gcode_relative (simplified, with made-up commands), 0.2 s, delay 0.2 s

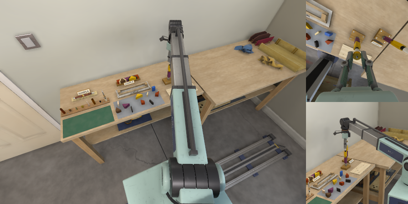R 764 -311 225, 0 0 -100, 48 -88 0, 23. Camera 24 141 838, 56 -23 -80, -39 -92 0

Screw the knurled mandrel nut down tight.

G91 G1 X0.0 Y0.1 Z0.0 A0.0 B-0.1 C-0.6 S13.3
